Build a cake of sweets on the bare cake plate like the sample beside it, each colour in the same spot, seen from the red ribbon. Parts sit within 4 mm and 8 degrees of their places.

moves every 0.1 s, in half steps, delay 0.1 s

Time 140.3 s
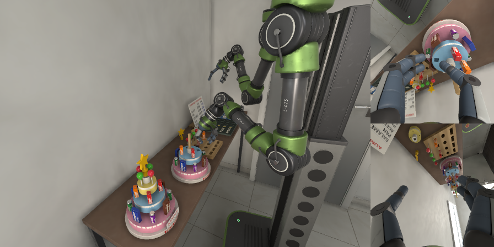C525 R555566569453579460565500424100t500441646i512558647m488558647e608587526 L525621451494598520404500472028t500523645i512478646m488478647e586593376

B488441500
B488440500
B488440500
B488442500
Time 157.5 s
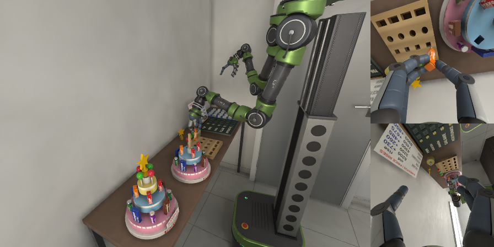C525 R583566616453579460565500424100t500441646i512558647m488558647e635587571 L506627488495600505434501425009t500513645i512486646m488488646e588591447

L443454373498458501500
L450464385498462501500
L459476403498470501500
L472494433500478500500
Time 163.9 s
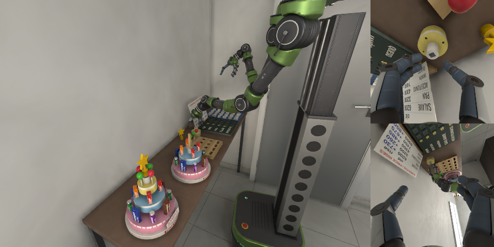C525 R583566616453579460565500424100t500441646i512558647m488558647e635587571 L514652562494593537401500483040t500529646i512472647m488472647e580581473

L501512497
L501528497
L501538497
L501540497
L501536497
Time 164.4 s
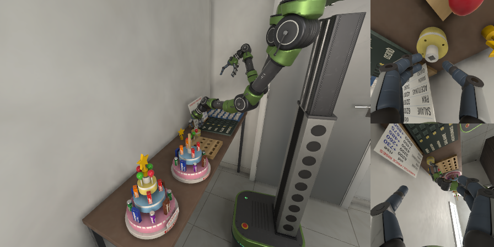C525 R583566616453579460565500424100t500441646i512558647m488558647e635587571 L514656562494593537402500483040t500529646i512472647m488472647e579580475

L502528496
L503518498
hold
hold
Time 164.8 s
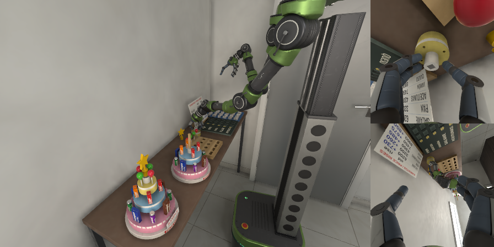C525 R583566616453579460565500424100t500441646i512558647m488558647e635587571 L514661562494593537402500483040t500529646i512472647m488472647e578579476

hold
L501498497
hold
Lt500496500i500504500m500505500
Lt500495500i500505500m500506500
Lt500495500i500505500
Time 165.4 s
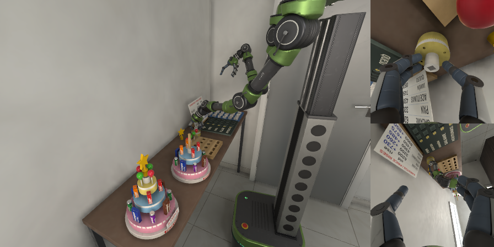C525 R583566616453579460565500424100t500441646i512558647m488558647e635587571 L514661562494593537402500483034t500526646i512475647m488475647e578579476

Lt500495500i500505500m500506500
Lt500495500i500505500m500506500
Lt500495500i500505500m500506500
L501498497t500495500i500505500m500506500
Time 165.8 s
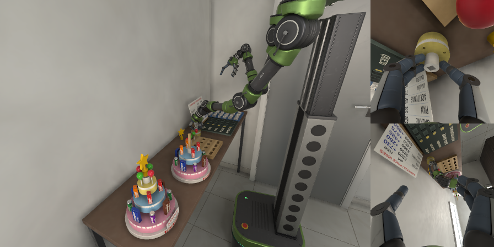C525 R583566616453579460565500424100t500441646i512558647m488558647e635587571 L514661562494593537402500483024t500521646i512479647m488481647e578579476

Lt500498499i500501499m500502499
Lt500493497i500505498m500505498
Lt500487495i500509497m500509496
L501494497t500484494i500512496m500512496
L501480497
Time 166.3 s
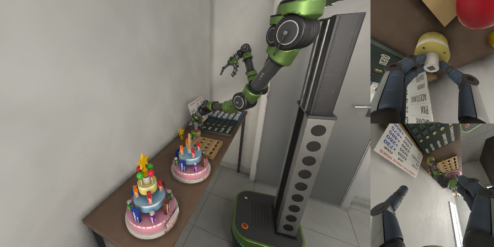C525 R583566616453579460565500424100t500441646i512558647m488558647e635587571 L514661562494593537402500483020t500519645i512480646m488482647e578579476

L500462496i500512496m500512496
L490444487503500501500t500486495
L479430476503498501500
L463414457504494502500
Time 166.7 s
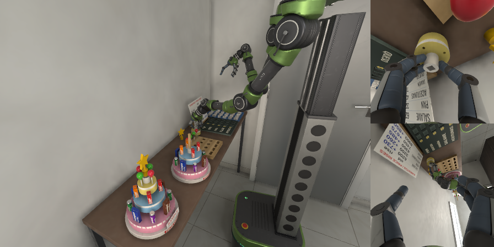C525 R583566616453579460565500424100t500441646i512558647m488558647e635587571 L513656562494593537402500483020t500519645i512480646m488482647e580581473

L452400438504492502500
L448394419503490501500
L450394404503490501500
L460402389502490499500
